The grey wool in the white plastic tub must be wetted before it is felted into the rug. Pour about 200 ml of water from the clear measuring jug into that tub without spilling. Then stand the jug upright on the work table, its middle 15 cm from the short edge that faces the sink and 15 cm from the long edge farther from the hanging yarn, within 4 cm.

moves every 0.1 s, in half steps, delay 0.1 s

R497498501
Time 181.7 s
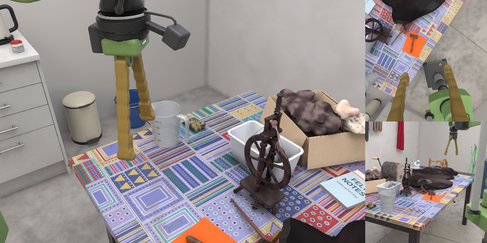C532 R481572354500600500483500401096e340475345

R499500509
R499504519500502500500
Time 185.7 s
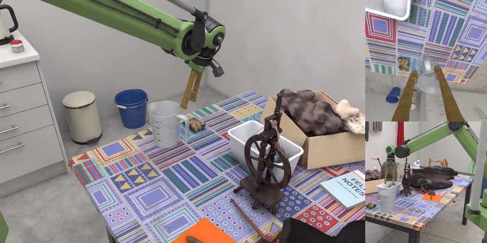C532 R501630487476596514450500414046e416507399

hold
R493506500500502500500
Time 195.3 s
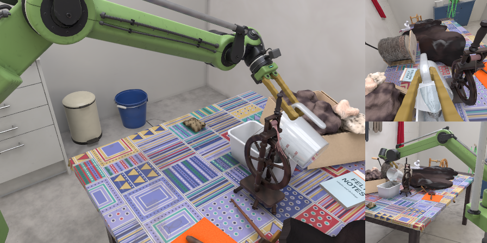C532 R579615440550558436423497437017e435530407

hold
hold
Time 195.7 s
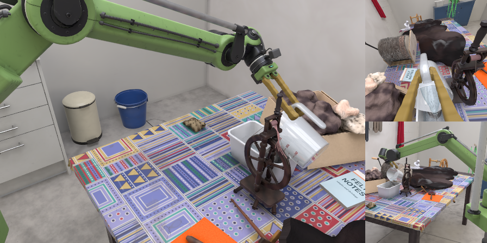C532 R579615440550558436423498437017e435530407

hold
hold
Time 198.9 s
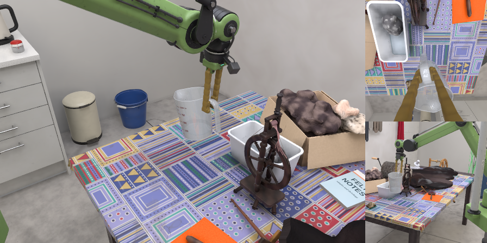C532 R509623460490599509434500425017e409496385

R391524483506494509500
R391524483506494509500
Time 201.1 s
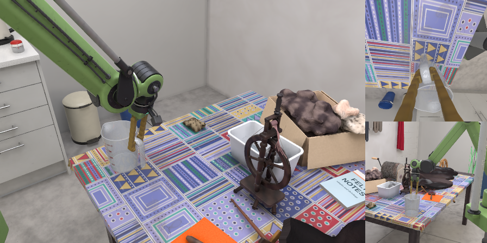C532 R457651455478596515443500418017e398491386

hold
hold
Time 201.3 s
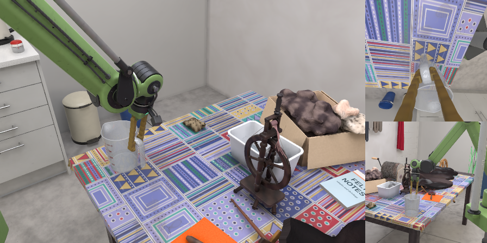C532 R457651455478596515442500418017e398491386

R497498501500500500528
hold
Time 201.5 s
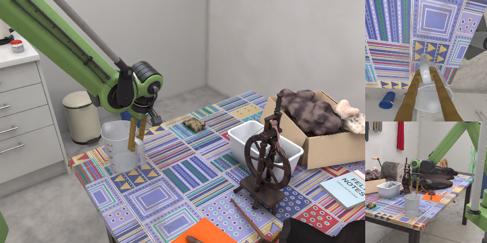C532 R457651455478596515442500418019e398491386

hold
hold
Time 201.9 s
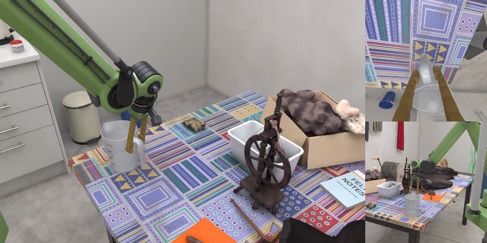C532 R457651455478596516442500418045e398491386

hold
R500490500
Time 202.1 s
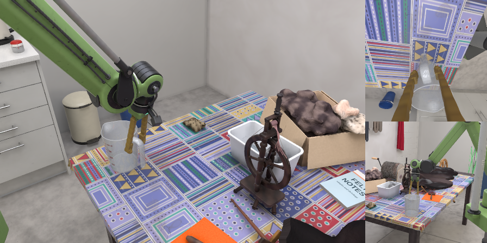C532 R457651455478596516442500418045e398491386

R502480497
R506462494
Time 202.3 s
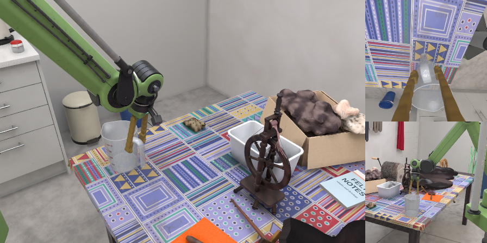C532 R458649454477596515442500418045e398491385

R510446492
R514430490
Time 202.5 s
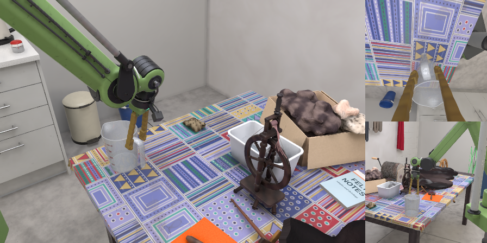C532 R459644453477596515443500418045e395488382

R515422488
R515426488
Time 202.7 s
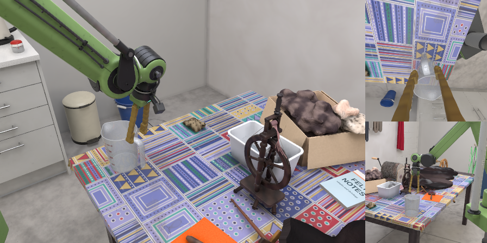C532 R461636452477596515443500418045e391486378

R514436490
R509452494
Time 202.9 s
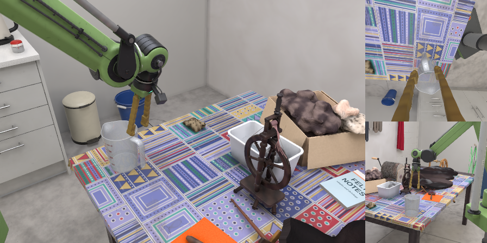C532 R463629451477596515443500418045e388484375

R505468496
R501482498
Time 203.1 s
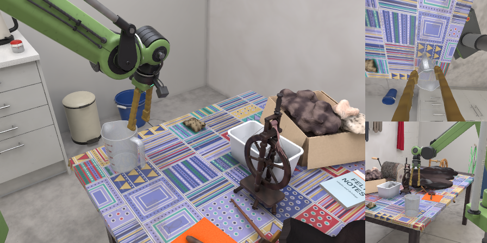C532 R463625450477596515443500418045e386483373

hold
hold
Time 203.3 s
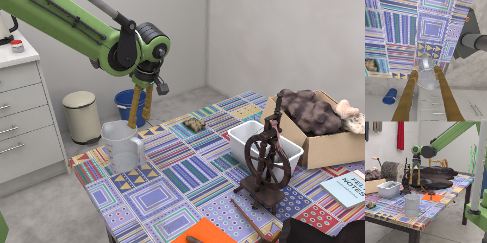C532 R463625450477596515443500418045e386483373

hold
hold
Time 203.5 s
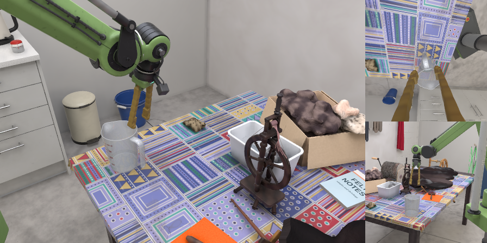C532 R463625450478596515443500418045e386483373

hold
hold
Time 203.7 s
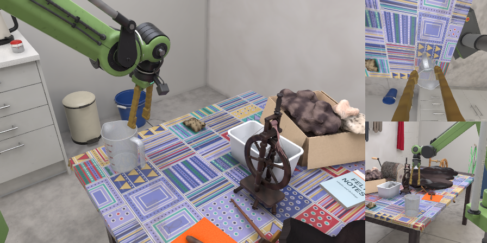C532 R463625450478596515442500418045e386483373

hold
hold
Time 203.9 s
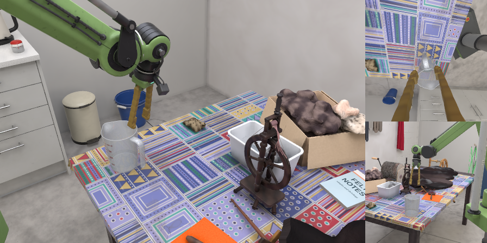C532 R463625450478596515442500418045e386483373

hold
hold
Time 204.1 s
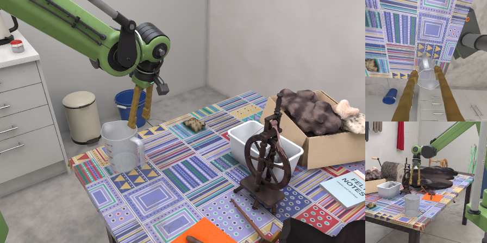C532 R463625450478596515442500418045e386483373

hold
hold
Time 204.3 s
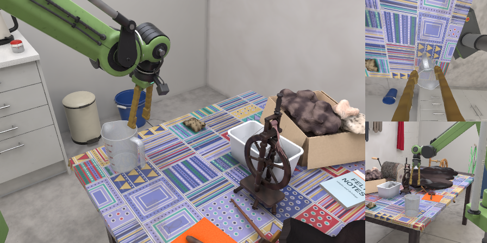C532 R463625450478596515442500418045e386483373

hold
hold
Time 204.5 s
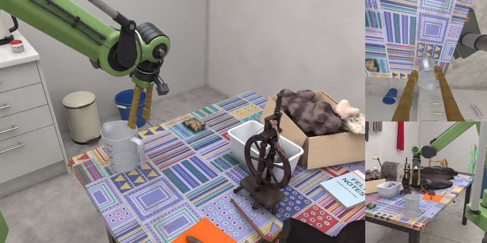C532 R463625450478596515442500418045e386483373

hold
hold
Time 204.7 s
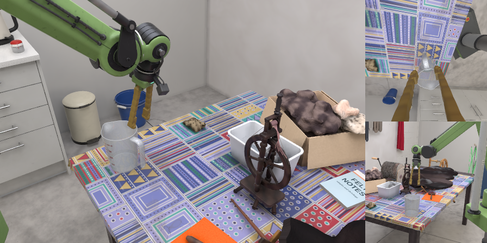C532 R463625450478596515442500418045e386483373

hold
hold
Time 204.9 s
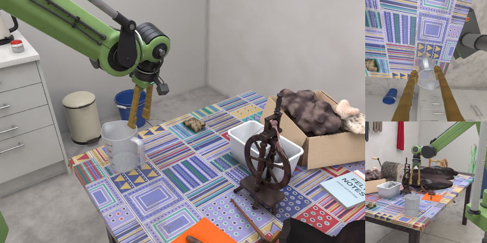C532 R463625450478596515442500418045e386483373

hold
hold
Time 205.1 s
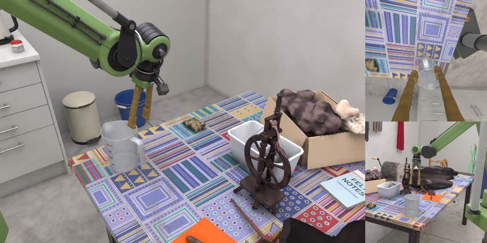C532 R463625450478596515442500418045e386483373

hold
hold
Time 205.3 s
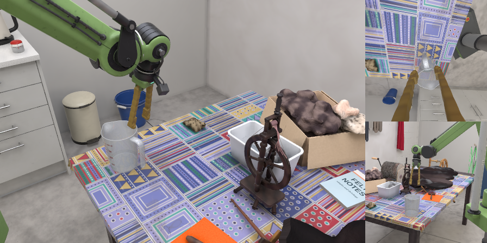C532 R463625450478596515442500418045e386483373

hold
hold
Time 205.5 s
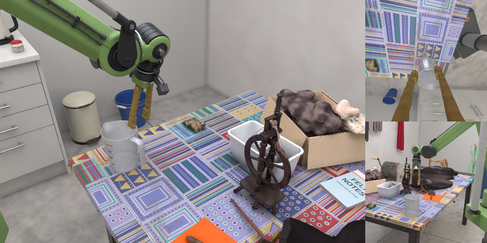C532 R463625450478596515442500418045e386483373

done
